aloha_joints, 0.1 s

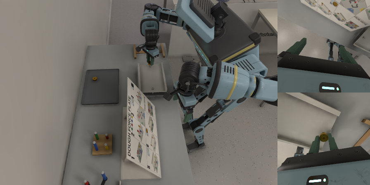R joints 120 44 -84 123 -85 95 -123, 413 -166 100, -1 1 -100, 37 -93 -1, 28. L joints 10 131 33 104 130 -89 32, 435 348 288, 0 0 -100, 0 -100 0, 110. Torso joints 388. Base. Camera 730 787 1006, -15 -61 -77, -97 25 -1
[0.183, 2.289, 0.581, 1.812, 2.266, -1.554, 0.559, 1.00, 2.095, 0.768, -1.474, 2.145, -1.480, 1.653, -2.139, 0.25, 0.388, 0.000, 0.000, 0.000]

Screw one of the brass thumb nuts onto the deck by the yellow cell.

[0.183, 2.289, 0.581, 1.811, 2.266, -1.554, 0.559, 1.00, 2.079, 0.769, -1.482, 2.150, -1.501, 1.642, -2.137, 0.00, 0.388, 0.000, 0.000, 0.000]
